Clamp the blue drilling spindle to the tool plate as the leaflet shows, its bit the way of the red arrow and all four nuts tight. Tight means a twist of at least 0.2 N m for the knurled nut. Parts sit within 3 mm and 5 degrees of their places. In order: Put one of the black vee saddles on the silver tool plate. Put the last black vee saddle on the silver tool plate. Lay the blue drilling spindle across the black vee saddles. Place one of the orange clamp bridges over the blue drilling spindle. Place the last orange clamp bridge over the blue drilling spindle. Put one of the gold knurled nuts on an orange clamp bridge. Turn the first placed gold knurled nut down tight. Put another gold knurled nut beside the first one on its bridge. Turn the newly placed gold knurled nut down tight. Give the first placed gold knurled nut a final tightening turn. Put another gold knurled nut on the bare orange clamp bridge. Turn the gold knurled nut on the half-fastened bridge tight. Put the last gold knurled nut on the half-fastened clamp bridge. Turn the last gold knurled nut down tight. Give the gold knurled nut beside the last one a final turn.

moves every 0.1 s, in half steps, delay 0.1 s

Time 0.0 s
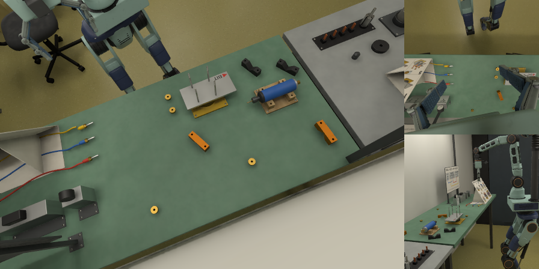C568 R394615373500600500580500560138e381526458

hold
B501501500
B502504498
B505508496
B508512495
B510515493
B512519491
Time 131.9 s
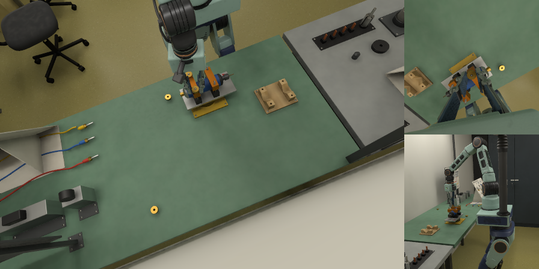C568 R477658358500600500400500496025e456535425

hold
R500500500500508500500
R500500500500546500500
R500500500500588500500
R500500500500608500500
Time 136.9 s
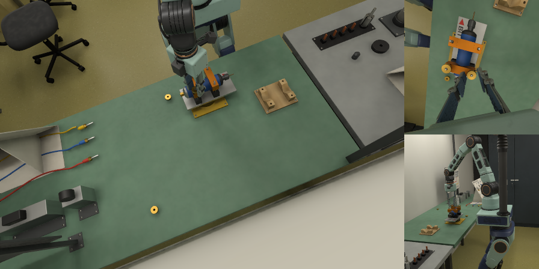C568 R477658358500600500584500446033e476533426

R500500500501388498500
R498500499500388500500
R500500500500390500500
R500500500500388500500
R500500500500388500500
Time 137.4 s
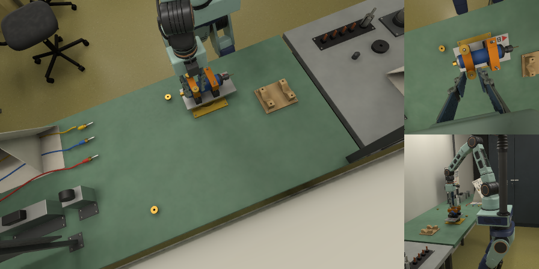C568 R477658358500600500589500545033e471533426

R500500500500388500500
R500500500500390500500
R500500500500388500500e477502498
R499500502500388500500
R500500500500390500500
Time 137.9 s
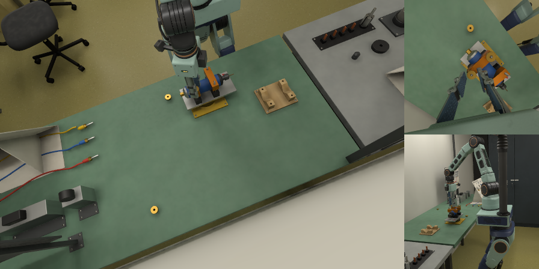C568 R477658358500600500505500600033e466533426

R500500500500388500500
R500500500500388500500
R500502500500390500500
R500502500500388500500
R500500500500388500500
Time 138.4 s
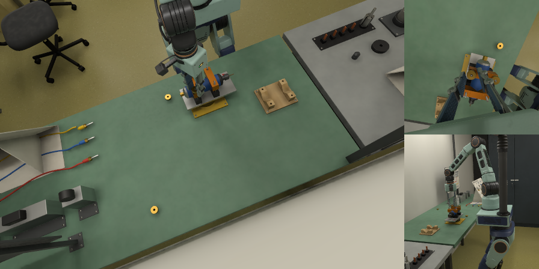C568 R477658358500600500416500555033e461534426

R500500500500394500500e467508497
R500500500501434498500
hold
R500500500500498500500
R500500500
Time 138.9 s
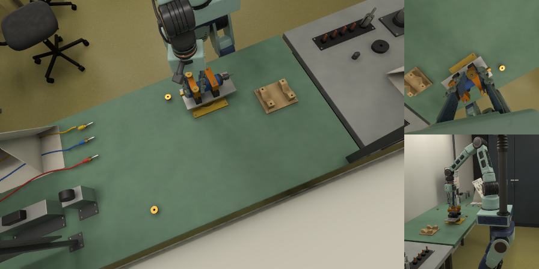C568 R477658358501600500400501496033e455536425

R500500500500500500466
hold
hold
hold
hold
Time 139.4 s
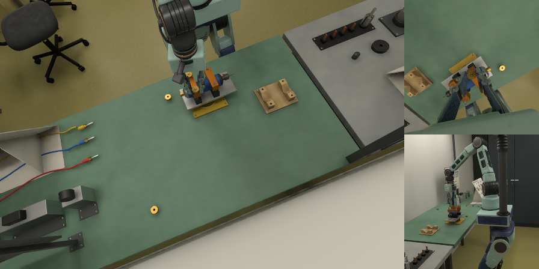C568 R477658358500600500400500496025e455536425

hold
R500500500500508500500
R500500500500546500500
R500500500500588500500
R500500500500610500500
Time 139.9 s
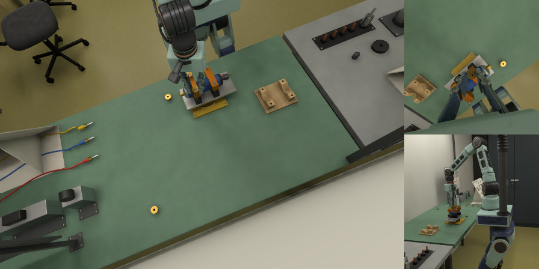C568 R477658358500600500402500520024e456535425

R500500500500610500500
R500500500500612500500
R500500500500612500500
R500500500500612500500
R500500500500612500500
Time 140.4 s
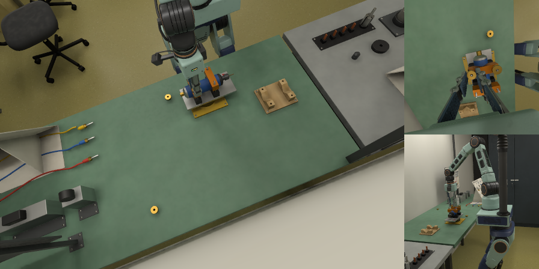C568 R477658358500600500468501595024e463534426

R500500500500612500500
R500500500502610501500
R500500500502612501500
R500500500500614500500
R500500500500612500500
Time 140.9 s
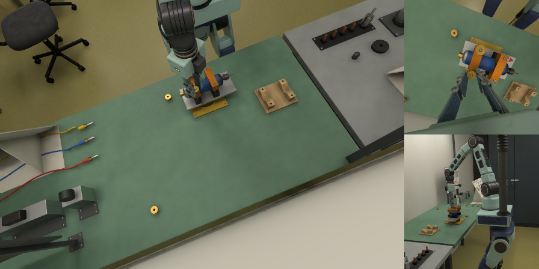C568 R477658358500600500566500576024e469533426

R500500500500612500500
R500500500500612500500
R500500500500612500500
R500500500500612500500
R500500500500610500500
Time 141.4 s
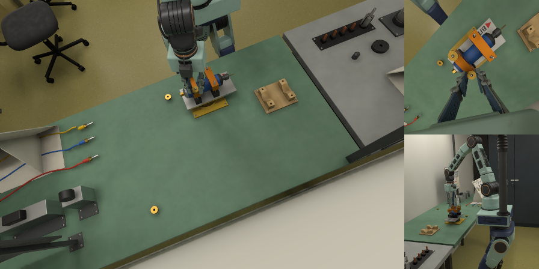C568 R477658358500600500598500480024e473533426

R500500500500612500500
R500500500500612500500e506500500
R500500500500612500500
R500500500500614500500
R500500500500610500500
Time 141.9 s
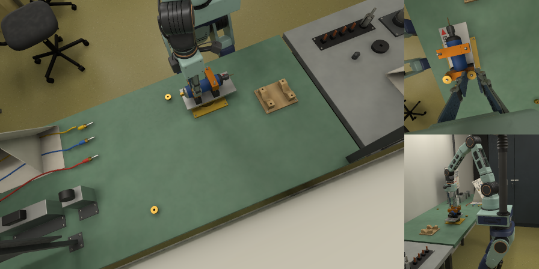C568 R477658358500600500532500405024e477533426

R500500500500612500500
R500500500500612500500
R500500500500612500500
R500500500500612500500
R500500500500612500500
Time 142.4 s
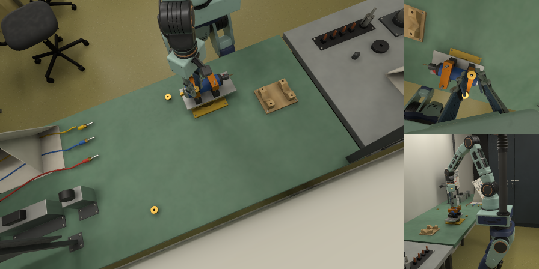C568 R477658358500600500435500424024e481533426

R500500500500612500500
R500500500500604500500
R500500500500566500500
R500500500500524500500
hold
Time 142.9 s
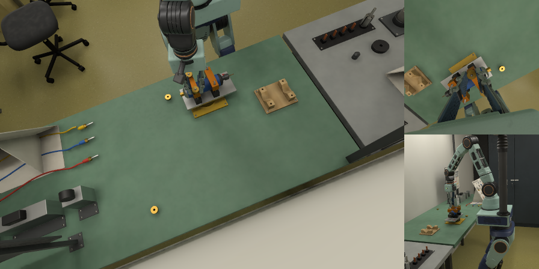C568 R477658358500600500400500496024e485533426

hold
R500500500500452500510
R500500500500406500500
R500500500500390500500
R500500500500388500500
